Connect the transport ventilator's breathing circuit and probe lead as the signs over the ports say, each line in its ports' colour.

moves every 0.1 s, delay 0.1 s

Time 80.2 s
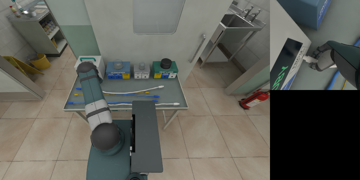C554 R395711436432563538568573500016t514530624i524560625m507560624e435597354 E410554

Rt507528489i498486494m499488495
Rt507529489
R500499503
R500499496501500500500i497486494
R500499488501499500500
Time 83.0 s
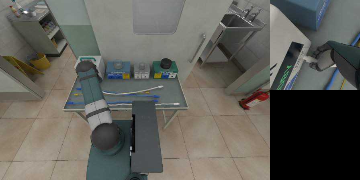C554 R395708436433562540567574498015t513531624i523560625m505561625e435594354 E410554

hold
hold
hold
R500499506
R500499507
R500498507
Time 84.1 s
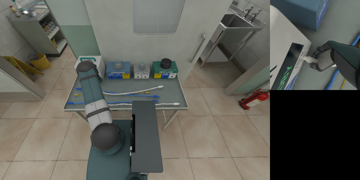C554 R395708436433562540567574498015t512531624i522561625m505561625e435594354 E410554

R500499483
R500499483500499500500
R500500488
R500500494
Rt504528489i498484494
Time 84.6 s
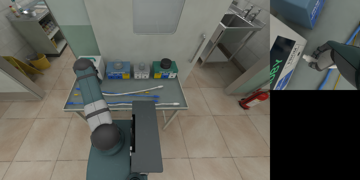C554 R395707430432561539567574500015t516530624i523561625m505560624e435589352 E410554

hold
hold
hold
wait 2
R500501501501500500500
R500502503502500501500
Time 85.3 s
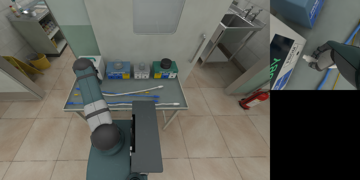C554 R395708429432562539567574500015t516530624i523561625m505560624e435589352 E410554

R500503506503501502500
R500503507504501502500t503528489
R500503508505501502500t502525490i498485494m500490495
R500502508504501502500t502521493i499487495m500492496
R500502507t503519494i499488496m500492497
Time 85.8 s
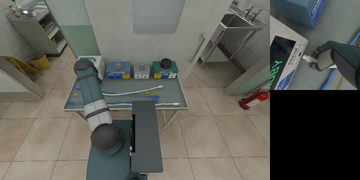C554 R395709431431558543565576503015t515530624i523561625m505560624e435591352 E410554

R500501507501501501500t503519494
R501500506
R501499506
R500499506
R500500506
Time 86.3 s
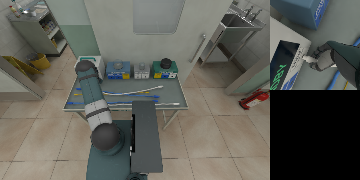C554 R395709435430555545564577505016t514530624i523561625m506561625e435593353 E410554

Rt504521493i498488495m500490496
Rt506524492i498487495m500489495
Rt507527490i498485494m500487494
Rt507528489m499486494
R499499504
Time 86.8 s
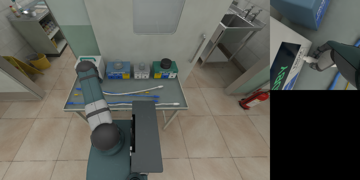C554 R395710436430556545564576504015t513530624i523560625m506561625e435594354 E410554

R499499505
R499499506
R499499506
Rt509528489m500486493
hold
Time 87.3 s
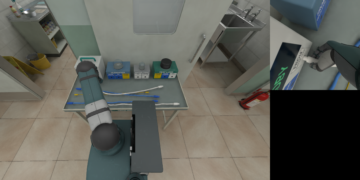C554 R395710437430556545564576504015t511531624i523560625m505561625e435595354 E410554

hold
R499498500
R499498494
R499499488
R500500482500499500500
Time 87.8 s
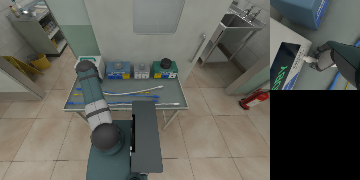C554 R395709436430555545564577505015t514531624i523560625m506561624e435593353 E410554

R500499483
R500500487500499500500t507528489i497484493
hold
hold
R500500499
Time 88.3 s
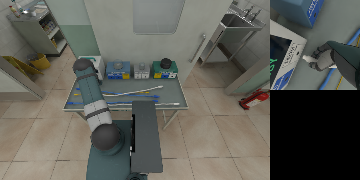C554 R395709429429555545564577506015t516530624i523561625m506560624e435589352 E410554

Rt504526491i498485494m500490496
Rt503523492i499486495m500492497
Rt503526490i499485494m500490496
Rt504529489i498484494m499488495
Ri497484493m499488494
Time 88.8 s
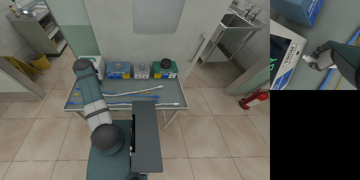C554 R395709429429555544564577506015t516530624i523561625m507560625e434589352 E410554

Rt503522493i498487495m499491496
Rt503519494i499488496m500492497
Rt503523492i499487495m500491496
Rt504526490i498485494m499490495
Rt503520493i498488495m499492496
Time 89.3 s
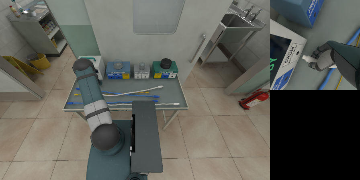C554 R395709429429555544564577506016t516530624i524561625m507560625e434589352 E410554

R500500501
R500499504499501500500
R500499508498502500500
R500499511497502499500
R501499511498502499500
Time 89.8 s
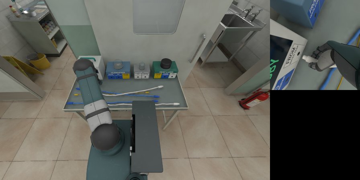C554 R395709430430556545564577504015t515530624i524560624m506560624e435590352 E410554

R501499510499502500500
R500500506
R500500503
hold
Rt504523492i498487495m499491496
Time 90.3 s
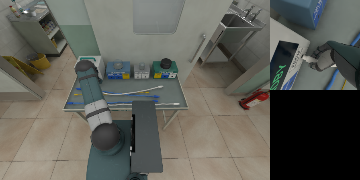C554 R395709434431557545564577501015t515530624i524560624m506560624e435593353 E410554

Rt505526490i497486494m499489495
Rt505529489i497484494m499488495
hold
Rm500488494
hold
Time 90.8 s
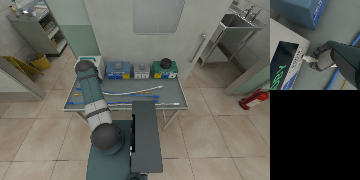C554 R395709434431557545564577501015t515530624i523560625m506560625e435593353 E410554

hold
R500499501495500498500
R500498501492499496500
R500498502494500497500
R500500502497500499500t504522492i498487495m499491496
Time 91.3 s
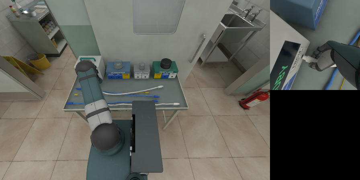C554 R395709435433562540567574497015t515530624i523560625m507560624e435594353 E410554

R500500503t504520494i498489496m499492497
R500500503500500500500
R500500505t504521493i498488495
R500500506t504525491i498486494m499490495
Rt505527490i498485494m499488495
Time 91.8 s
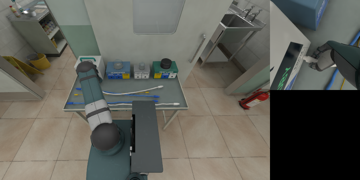C554 R395709436433563540567574495015t514530624i523560625m506560625e435596354 E410554

R500499505t506529489m500488494
Rt507529489
Ri499485494
hold
hold
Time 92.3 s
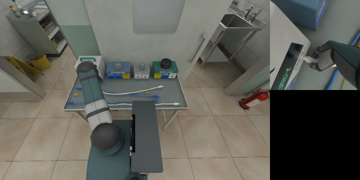C554 R395709437434563539567574495015t513530624i522560624m507560624e435596354 E410554

hold
R498499505t508534485i497483492m498486493
R497499505t510541479i496479490m498482491
R497498505t510542478i496478490m498481491
R497499506
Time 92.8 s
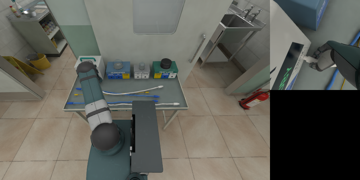C554 R394709437433563540567574495014t513531624i519560624m505560624e435596354 E410554

R497499506m501481490
R497498508i491477489
Rt513533482i487476487
Rt513528485i487472485m496481489
Rt515526487m495482490
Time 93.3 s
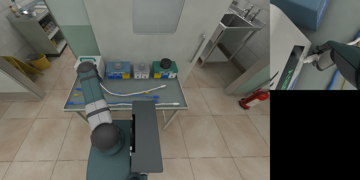C554 R395709437434563540567574494001t509543619i528562625m509556623e435597354 E410554

Rt511531483i494476491m497485493
hold
hold
Rt512532482i501479491m499484491
hold
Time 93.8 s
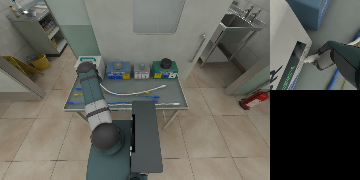C554 R394709438433563540567574495000t508544620i518556624m506553623e435597354 E410554

hold
Rt512531481i499480490m500482489
hold
hold
Ri498481491
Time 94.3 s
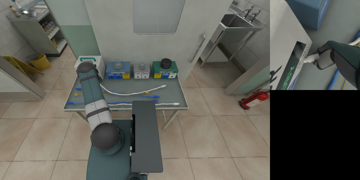C554 R394709438433563540567574495000t509546619i521554623m505553623e435597354 E410554

R500499501t511527485i499483493m500484491
R500498497t510523488i499485494m500486492
R501498492501498500500t510521490i500487494m500487493
R502499489502494499500t509520491i501488495m501489494
R503499487503491498500t507515495i497493498m501491496
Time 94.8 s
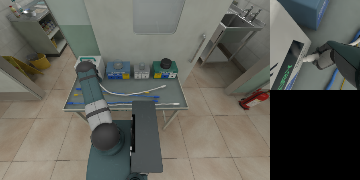C554 R394708436433563539567574497000t511545620i524551623m504553623e435595353 E410554

R504499488505488497500t506508498i498497500m500495498
R505499490506486496500t505505499i499497499m498496498
R506500491507484496500t504505499i499496499
R506499492507484495500t503507498i499495498m500496498
R506499493507484495500t503510496i499494498m500495498
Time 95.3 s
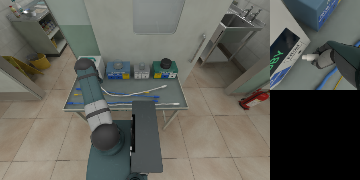C554 R396708430428564529569569522000t514543622i523553625m506552624e436590352 E410554

R505500494507484495500t502508497i499495498m500497498
R505500495508484494500t502505499i499497499m500498499
R505500495508484494500
R505499495508484494500m500497499
R505499496508484494500t501506498i500496499
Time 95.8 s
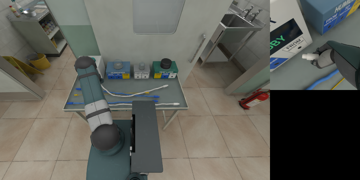C554 R399708426428568517566557550000t514543623i523554625m506552624e438587352 E410554

R505500496508485493500
R505499496508485493500
R504499496508485493500
R504499496508485493500m500497499
R504500496508485492500
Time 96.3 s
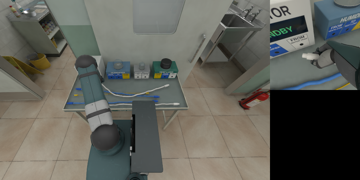C554 R402708424434575508555540574000t515543623i524554625m506552624e439585352 E410554

R504500496508485492500t500507498
R503500496509486492500i499495498
R503499497509486492500
R504499496508486491500m500497498
R504499497508486491500i499496499
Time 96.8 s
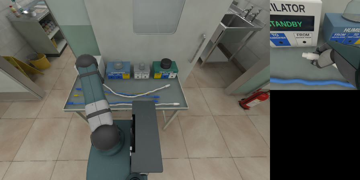C554 R404708422443582504540523589000t515542623i524553625m506551624e440584352 E410554

R503499496509486491500
R503499496509487491500
R503499496508488491500
R502500497507489492500i498495498
R502500498506491493500
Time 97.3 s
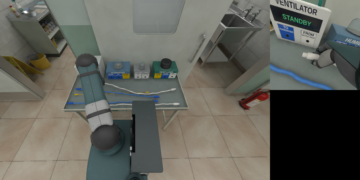C554 R407708420458590505517502599000t514543623i524554625m507551624e441583352 E410554

R501500498505493495500
R501500498503495497500t500508497
R500500499502497498500
hold
hold
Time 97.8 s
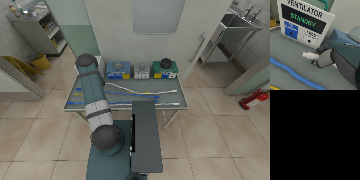C554 R407708420464593508507495600000t514543623i523554625m507552624e441583352 E410554

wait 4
R501502500
R501506500
R500511500
R500514500
R500513499
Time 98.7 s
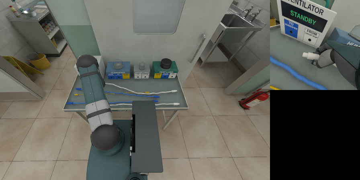C554 R407712420464593508507495600000t514543623i523554625m507552624e441585353 E410554

R500509500500500500500t499506498i500497499m499497499
R500505500t500502500i500499500m500499500
Rt500499500i500501500m500501500
Rt500497500i500503500m501503500
Rt500495500i500505500m500506500
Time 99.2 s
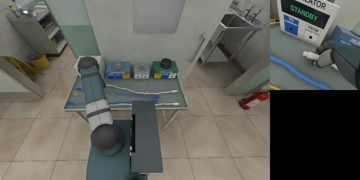C554 R407715420464593508507495600000t514541623i524555625m506552624e440588354 E410554

Rt500481501i501517500m500517501
Ri500515500m500516501
Ri500510500
Rt501495500m500505500
hold
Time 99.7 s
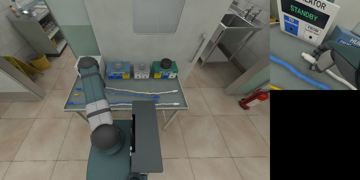C554 R407715420464593508507495600031t514524624i524571625m507569625e440588354 E410554

hold
hold
hold
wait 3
R498500500500498499500
R496500501499497497500
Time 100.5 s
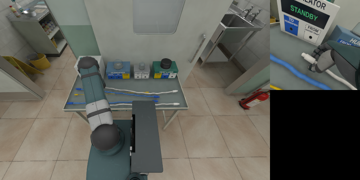C554 R407715420464593508507495600034t515522624i524571625m507571625e440588354 E410554

R495500502499496497500
R495500502499496497500
R496501501499497497500
R497502500t500505500i500495500m500495500
hold
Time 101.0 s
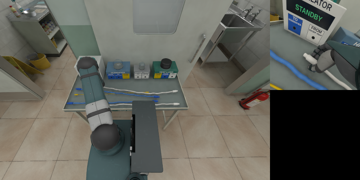C554 R405715420468595504501496600034t515522624i524571625m507571625e439588353 E410554

R499503500i500495500
Rt500504500i500495500m500495500
R499503499i500495500
Rt500503500i500495500m499496500
Rt500499500i499500500m499496501
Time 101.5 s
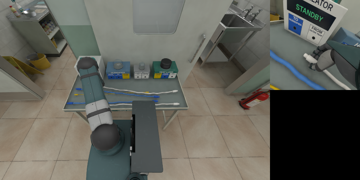C554 R405715421468595504501496600023t515528624i524565626m507566625e439589354 E410554

Rm500496501
R499503498t500499500m500496501
Rm500495500
Rm500495500
Rt500502500i500499500m500499500
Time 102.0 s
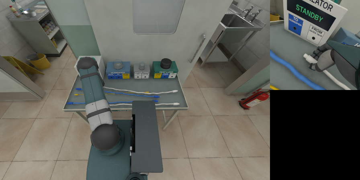C554 R405715421468595504501496600021t515526624i523564626m507561625e439589353 E410554

Rt501514497i500493498m499495498
Rt502526492i499488496m499491495
Rt503532487i498485494m499486493
R499503498500500500500t503529488
Rt504529488i498485495m499485493
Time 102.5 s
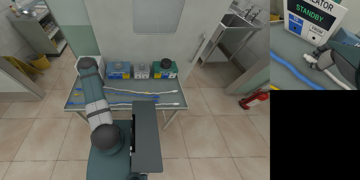C554 R405715421468595504501496600016t515530624i524562625m507560625e439589353 E410554

hold
R499501499
R499497499
R499491499
R499481500499501501500t503526490i497487495m497486494
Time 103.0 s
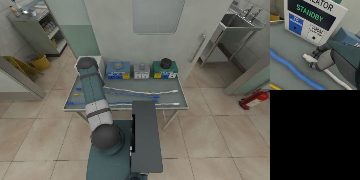C554 R405715420468595504501496600015t515530624i525562625m508560625e439588353 E410554

R499473500498503502500t503520493i497490496m497489495
R499473500495507505500
R498476500493510507500i498490497m499489495
R498482500492512508500t503521493
R498487500492514509500
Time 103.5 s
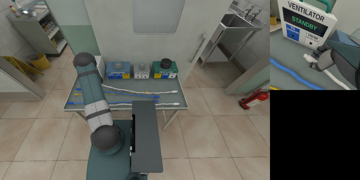C554 R404704420463593502510502599016t515530624i524562625m506560625e440579350 E410554

R498491500491515509500
R497494500491514509500
R497495500492514509500
R498496499492515508500
R498497499491515508500
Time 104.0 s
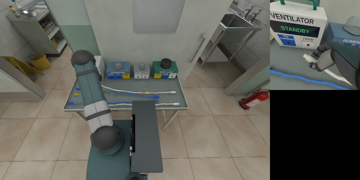C554 R402699420448585500532520592016t515530624i524562625m506560625e440575348 E410554

R498499499491515508500
R497500499492515508500
R497500499492515508500
R498500499492516507500
R498501499492516507500
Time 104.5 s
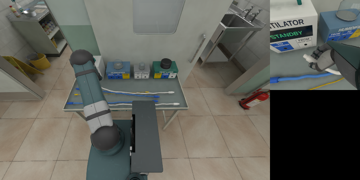C554 R400698420436577503551539577016t515530624i524562625m506560625e440575348 E410554

R497501500492516507500
R496501500492516506500
R496501499492516506500
R497502499492516506500
R497503500492516506500
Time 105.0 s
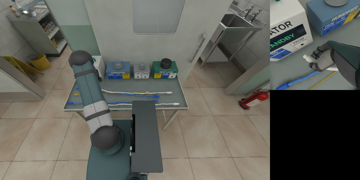C554 R398698420429570512564556553016t514530624i524562625m506560625e438575347 E410554

R497504501492517505500
R496504502493517505500
R496505503493517505500
R496508504493516504500
R496510505494515504500
